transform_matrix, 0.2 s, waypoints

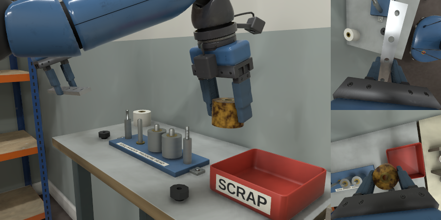R 470 -397 132, 27 -5 -96, -15 -99 1, 60. L 405 85 141, 28 -12 -95, -95 10 -30, 32. Base. Camera 30 -657 239, 71 67 -21, 69 -73 -1
right matrix: 0.951 -0.146 0.274 0.470 -0.139 -0.989 -0.045 -0.397 0.278 0.005 -0.961 0.132; gripper: 0.060
left matrix: -0.128 -0.950 0.285 0.405 -0.988 0.097 -0.119 0.085 0.086 -0.297 -0.951 0.141; gripper: 0.032
base: 0.000 0.000 0.000

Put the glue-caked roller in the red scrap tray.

right matrix: 0.903 -0.324 0.283 0.469 -0.306 -0.946 -0.106 -0.453 0.303 0.009 -0.953 0.132; gripper: 0.050
left matrix: -0.126 -0.951 0.281 0.405 -0.989 0.098 -0.112 0.086 0.079 -0.292 -0.953 0.141; gripper: 0.000
